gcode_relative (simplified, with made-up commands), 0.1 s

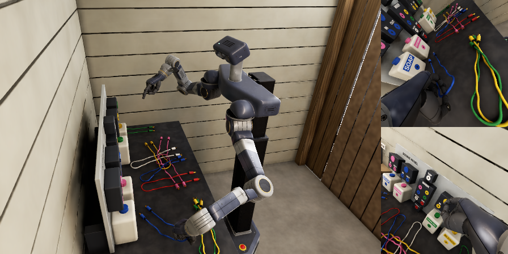R 423 -229 381, 16 24 -96, 94 27 23, 0, tips 33 78 94, 29 110 121, 6 41 64, -10 38 59, -22 37 54. L 391 507 69, -4 7 -100, -44 89 8, 0, tips 19 -38 106, 22 -55 108, 6 -45 63, -10 -43 56, -22 -42 51. Base. Camera 567 1184 1014, -22 -83 -51, -97 24 2

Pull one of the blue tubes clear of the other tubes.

T2 G91 G1 X-1.4 Y2.8 Z-12.3
